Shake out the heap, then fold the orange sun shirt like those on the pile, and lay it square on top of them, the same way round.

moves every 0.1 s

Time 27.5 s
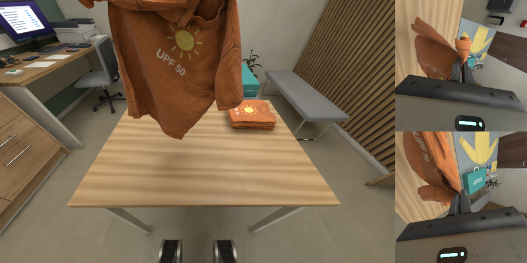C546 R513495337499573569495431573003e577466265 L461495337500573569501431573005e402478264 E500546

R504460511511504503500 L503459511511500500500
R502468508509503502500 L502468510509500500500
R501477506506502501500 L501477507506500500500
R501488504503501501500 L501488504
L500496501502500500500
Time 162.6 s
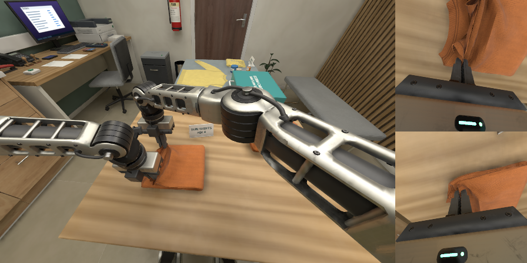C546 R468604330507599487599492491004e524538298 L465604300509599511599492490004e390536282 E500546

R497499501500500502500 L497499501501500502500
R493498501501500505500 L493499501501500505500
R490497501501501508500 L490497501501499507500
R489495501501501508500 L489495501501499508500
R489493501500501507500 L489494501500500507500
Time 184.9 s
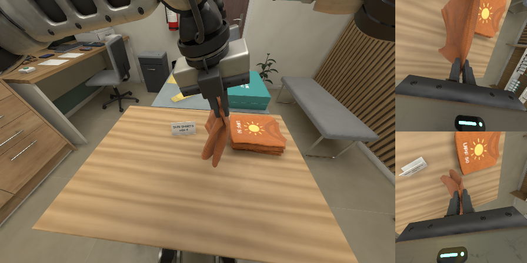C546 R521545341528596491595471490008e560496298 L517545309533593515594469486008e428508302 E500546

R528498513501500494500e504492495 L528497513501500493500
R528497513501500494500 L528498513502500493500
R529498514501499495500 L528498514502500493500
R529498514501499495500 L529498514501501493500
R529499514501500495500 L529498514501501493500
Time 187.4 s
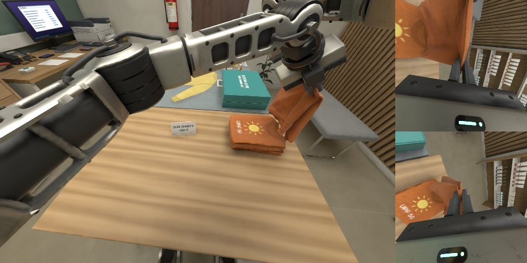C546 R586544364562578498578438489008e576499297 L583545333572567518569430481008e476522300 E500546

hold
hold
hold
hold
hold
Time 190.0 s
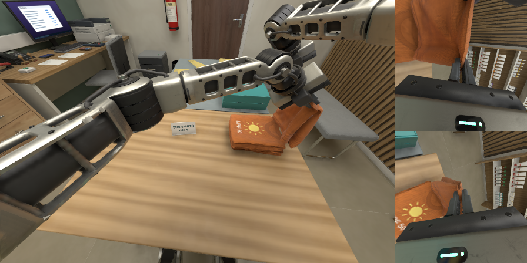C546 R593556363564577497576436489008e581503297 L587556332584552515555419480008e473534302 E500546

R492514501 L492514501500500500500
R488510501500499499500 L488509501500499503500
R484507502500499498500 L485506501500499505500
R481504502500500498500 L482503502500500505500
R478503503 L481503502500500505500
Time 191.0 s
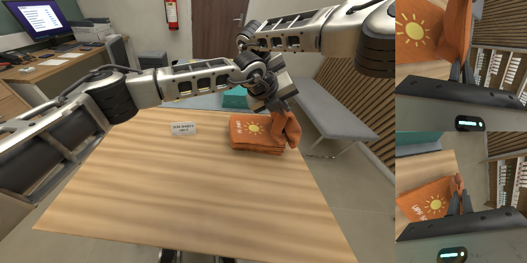C546 R574563365563578498577437489008e570508302 L570563334575564518566428481008e460534306 E500546

R484507502500500504500 L485506501500499504500
R487505502500500504500 L488506501500500503500
R491504501 L492505501500500502500
R496502501501500501500 L495503500
hold
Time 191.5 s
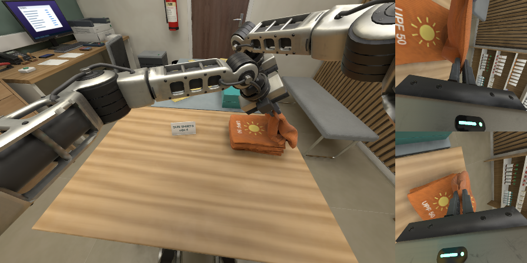C546 R569565366559581498580441489008e567510303 L565565335572567518569430481008e456533306 E500546

R500499500
hold
hold
hold
L501499500
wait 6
R497502500 L497502501500500501500
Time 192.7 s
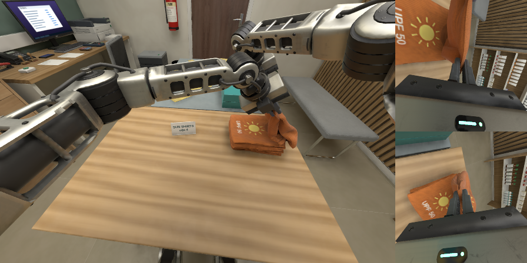C546 R569565366559581498580441489008e568510303 L565565335572567518569430481008e456533306 E500546

R493505501 L493504501
R488508502 L488507501500500502500
R485510502500500501500 L485510502500499503500
R484512502 L484513502501499504500
R483514502500500501500 L483514501501500505500
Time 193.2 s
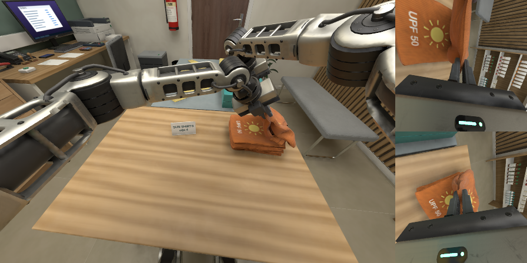C546 R563569367558581498581442489008e563513304 L559569336569570519572433481008e452534307 E500546

R483515502 L483515502500500505500
R484516502500500501500 L484515502500499505500
R485516502500499502500 L485516501500499505500
R486517501 L485517501500499504500
R487518501501500502500 L486518502500500504500
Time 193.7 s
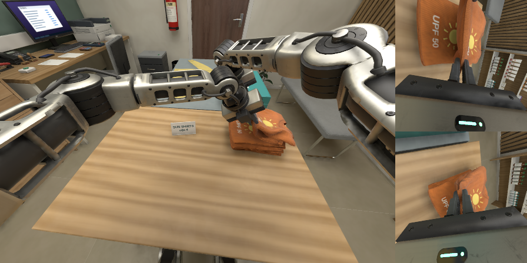C546 R554578368556583498582444490008e556519306 L551578336563575520578440482008e446535307 E500546

R488519502 L488519502501500505500
R489520502500500502500 L489520501501499505500
R490520501500500503500 L490520501500499505500
R491519501501500503500 L491520501500499505500
R493518501501500503500 L493518500501499505500
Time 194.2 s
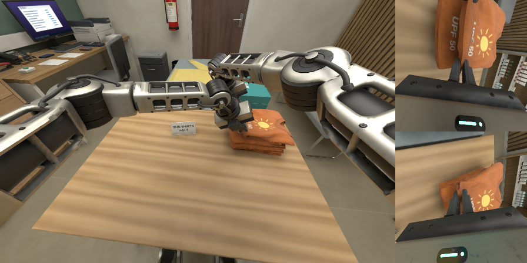C546 R549588368553585499584448489008e552526306 L545588337556580521583447482008e445538307 E500546

R495515500 L495514500501499504500
R497510500500500502500 L497510500500500503500
R499505500 L499505500
hold
R500502501 L500501500
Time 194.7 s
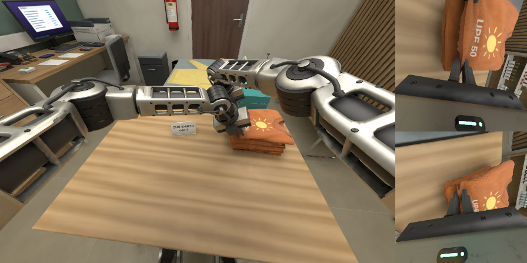C546 R547593369550586499586450488008e551529306 L544593337552582522585451482008e446539307 E500546

hold
R500502500
hold
hold
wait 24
R498501500 L498501501500500499500
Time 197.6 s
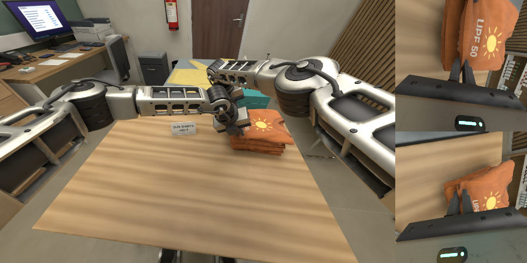C546 R547593369551586499586450488008e551529306 L544593337553582522585450482008e446539307 E500546

R496501501501499500500 L496500501500500498500e493499500
R495501501 L494500501500500497500e491500500
R495501501 L494500501500500497500e489502499
R496501501501500501500 Le493502499
hold
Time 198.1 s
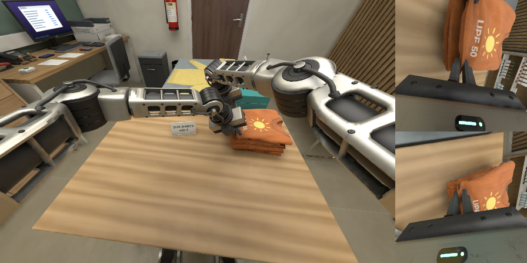C546 R545593369551586501586450488008e549529306 L541593338557580522582446482008e441540306 E500546

hold
R499501500
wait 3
L499501501
hold
L500501500499500500500
L500500500
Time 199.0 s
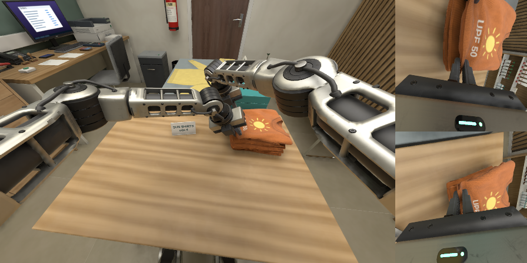C546 R545593369551586501586450488008e550529306 L541593338557580521582446483008e441540306 E500546

R500501500500500500522 L500500500500500500522
hold
hold
L500500500
R498499501500500501500 L498499500
R494498501501500502500 L494498500500500499500
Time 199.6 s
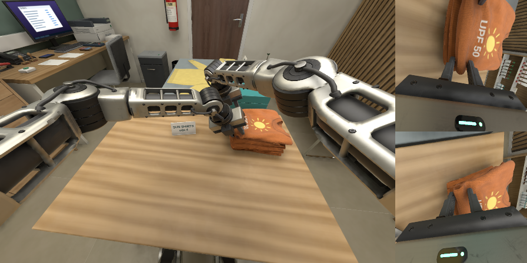C546 R545593369550586501586450488030e549529306 L541593338556580521583446482030e441540306 E500546

R488497501502499503500 L489497501
R484495502503499504500 L484496501500501499500
R480493502503499505500 L480493501
R479492502503499506500 L478492501
R480490502504499506500 L479490499
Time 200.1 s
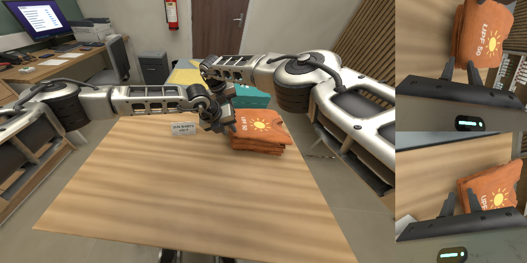C546 R536590370543590506590458487030e549526306 L532590338558579521582445482030e432538305 E500546

R485486501504499505500 L481487496500500501500
R489483499503499505500 L483483494500499503500
R493481499502500505500 L485481493500499503500
R496481499502500504500 L487481492500500503500
R498480498502499503500 L488481491500500503500
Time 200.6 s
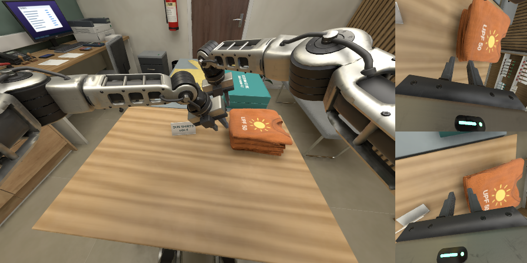C546 R530581370535593512593466486030e553519305 L523581335555581522584448482030e424532304 E500546

R500480498502499503500 L489480490
R502480498 L489480489500499502500
R503481498501500502500 L490481490500499503500
R504482498501500502500e509485496 L492482490500500503500
R505484498501500502500 L495485491
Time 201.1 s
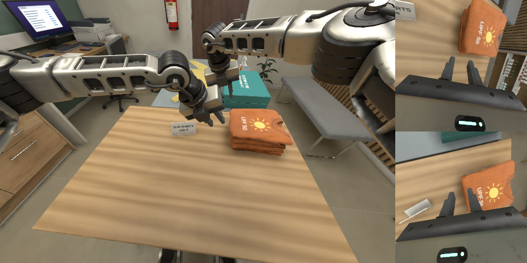C546 R531571369531594515595471486030e558511304 L518571330551583523586452483030e419525302 E500546

R504488499501500502500 L496488493500500502500
R503493499 L498493496
L500497498
hold
L500500500
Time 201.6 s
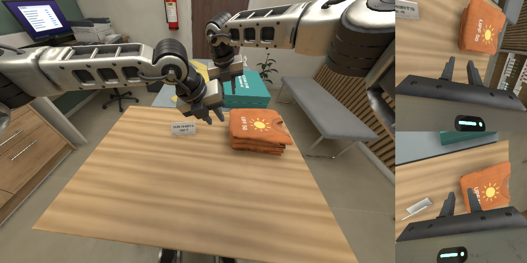C546 R533567368529594515595473486030e561508303 L517567327549584523587454483030e419523302 E500546

hold
R500500498500500500540 L497500499500500500540
R501499492500500501540 L493499497500500501540e494495497
R502497485499500502540 L486498495499500502540
R502496477499499502540 L480497493499500503540
R502496472499500502500 L475497491499500504540
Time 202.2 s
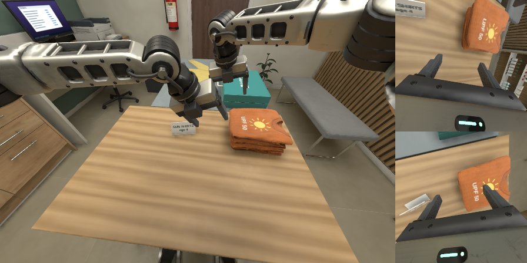C546 R533566364528595515596474486098e567505301 L512566326547585522588455483084e414521300 E500546

R503496469499500503500 L472496489499499505500
R504496468498500503500 L471496489499499505500
R504496467498500503500 L471496489499500504500
R503496467498500503500 L470496489499500504500
R503496467498500503500 L471496488499500505500
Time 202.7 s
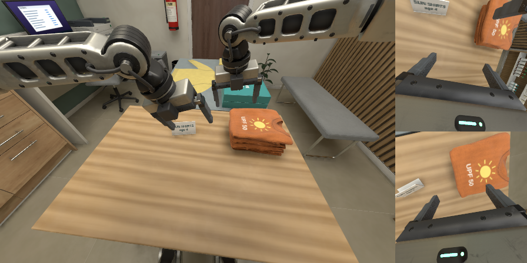C546 R535564345522597513597480487110e581500296 L496564320540589521591463484110e403519293 E500546

R503496467498500503500 L471496489499500505500
R503496468498500504500e520491487 L471496489499500505500e481494483
R503495468498500504500 L470496489499499505500
R504496467498500503500 L470496489499499505500
R504496467498500503500 L471497489498500505500
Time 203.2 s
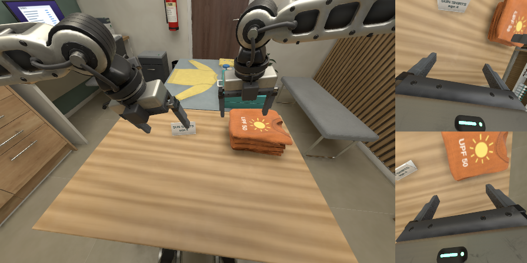C546 R537562327516598510598485488110e591496289 L480562314532593520595471486110e393517284 E500546

R503496468499500503500 L471496489498500505500
R503496469499500503500 L472496489499500504500
R503496470498500503500 L473496490499500504500
R502497475 L477497491499499504500
R502498482499500501500 L484498494
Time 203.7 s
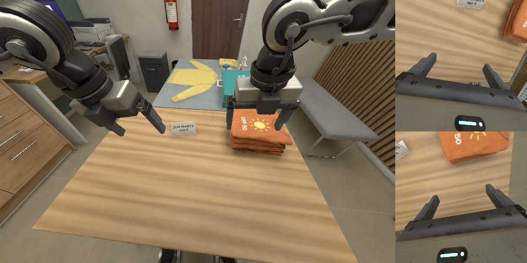C546 R538560311511599508599490488110e600495282 L465560308524595518597478486110e385518274 E500546

R501499489499500501500 L490499496500500502500
R501500495
R500500499
hold
hold
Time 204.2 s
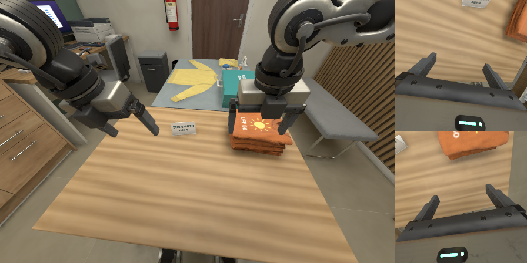C546 R538560308510599508599491488110e601495281 L463560307523596518597479486110e383518272 E500546

hold
hold
hold
hold
hold
